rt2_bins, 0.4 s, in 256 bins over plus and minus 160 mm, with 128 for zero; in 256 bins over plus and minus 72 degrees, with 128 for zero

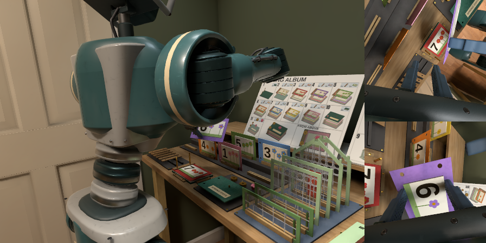R 413 111 188, 73 22 -65, 64 12 76, 71. L 492 179 241, -31 -14 -94, -93 -15 33, 26. Base. Camera -300 -516 409, 68 71 -20, 71 -70 -7

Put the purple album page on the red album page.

0 110 132 107 123 160 111 114 121 187 94 137 115 109 92 128 128 128
